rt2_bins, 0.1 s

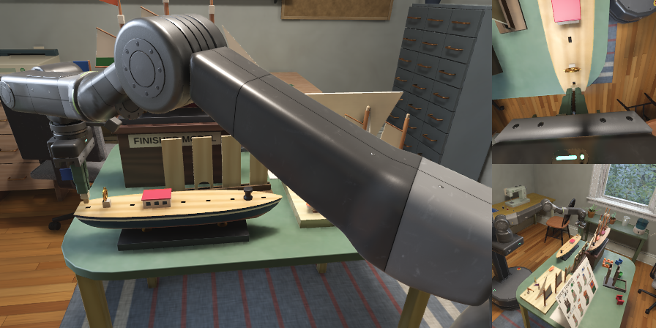R 608 520 146, 0 1 -100, -100 6 0, 5. Base. Camera -97 303 524, 88 -18 -44, -19 -98 2

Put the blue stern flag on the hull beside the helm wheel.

0 127 128 125 128 128 128 254 128 128 128
